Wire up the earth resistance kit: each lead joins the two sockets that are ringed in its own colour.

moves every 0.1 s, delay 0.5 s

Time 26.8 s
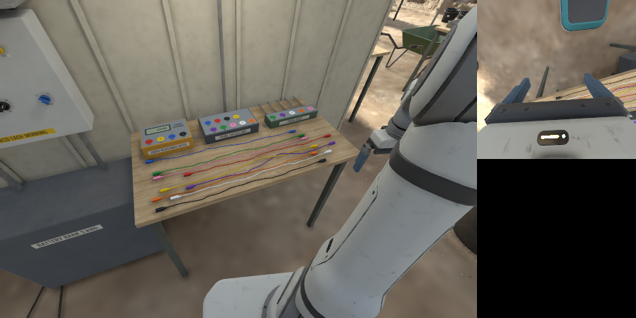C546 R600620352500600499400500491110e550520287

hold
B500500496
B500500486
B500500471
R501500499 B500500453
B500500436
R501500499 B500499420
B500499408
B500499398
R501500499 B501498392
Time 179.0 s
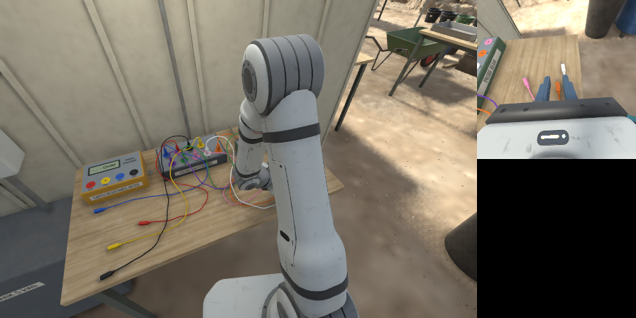C547 R546664373570555544552503414024e511541328

hold
hold
R508501502
R518503505
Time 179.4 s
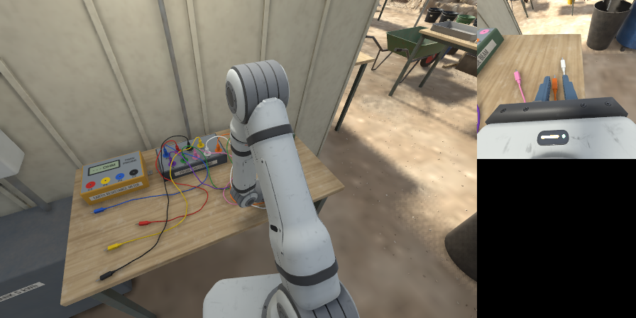C546 R547672373573550547554500416024e507550337

R530505509500500499500
R537507512
R535509511
R528510509
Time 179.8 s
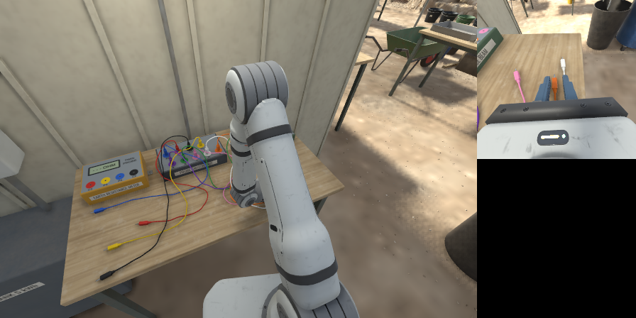C546 R548672374572551547554500416024e508550337

R518512506
R510514504
R505512503
R502507501
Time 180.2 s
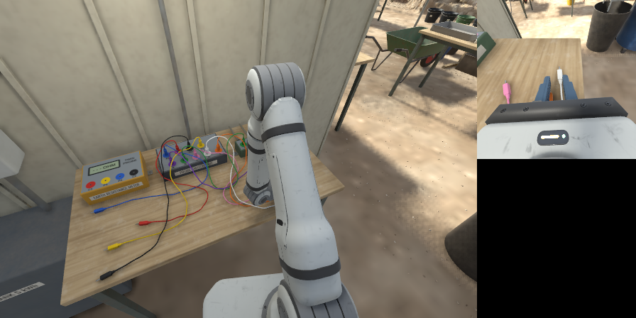C547 R561675378573550547554500416024e519553343

R501503500
hold
hold
R500500500500500500476
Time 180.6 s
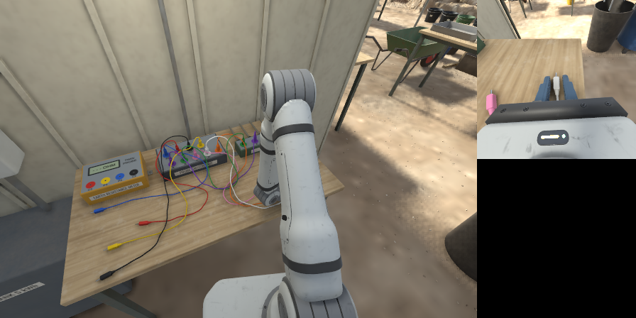C547 R566680380573550547554500416024e524558347

hold
hold
hold
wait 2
R500499500
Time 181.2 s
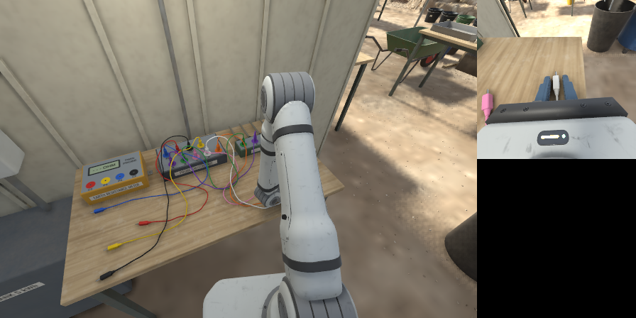C546 R567681380573550547554500416024e524559348

R500495500
R500488500
R500474500500501501500
R500461501498501504500
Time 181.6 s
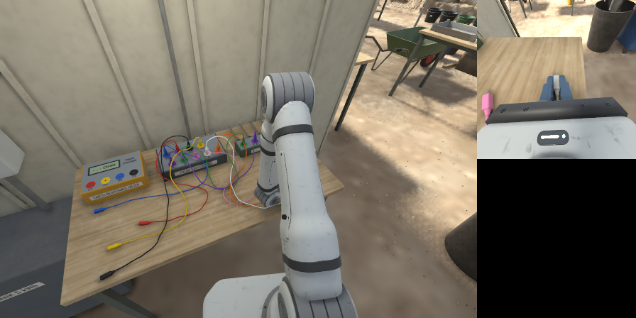C546 R567681380573550547554500416012e524559348

R499453505495503512500
R496453510492504519500
R491461520491504522500
R487471528491503522500
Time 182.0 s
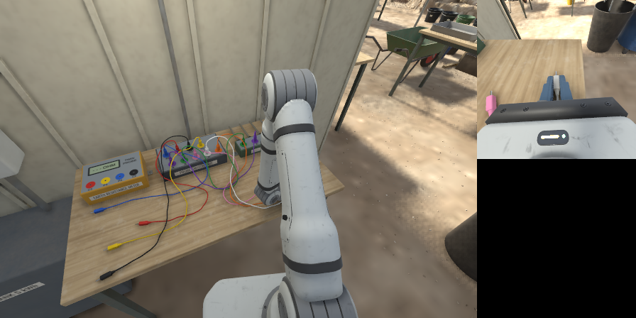C547 R567676380573550547554500416012e525554344

R484481534492503521500
R484488535492503520500
R483493536492503520500
R483495537492503520500
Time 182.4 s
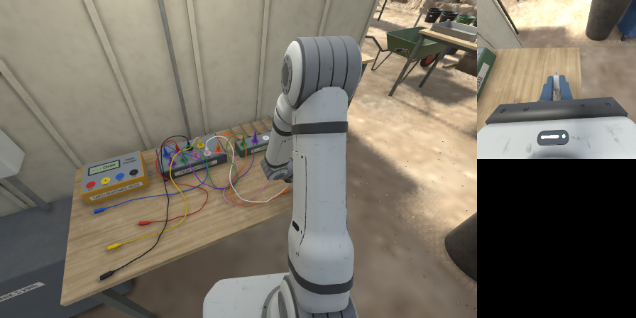C546 R565658385561570537549503413012e531533323

R481496540491503522500
R478497543490504524500
R475497548489504527500
R474496550489504528500
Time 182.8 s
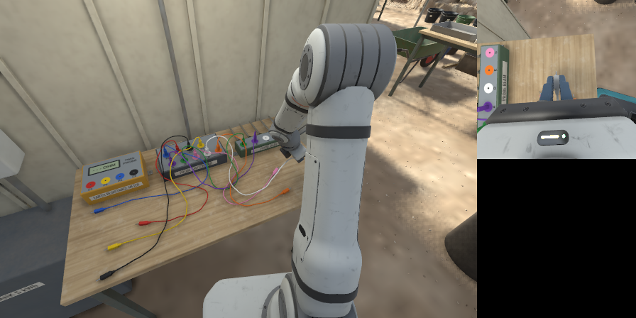C546 R559652399540588525543506410012e534532321

R474496550489504529500
R475496549489505528500
R477500544490504525500
R481506536491504521500
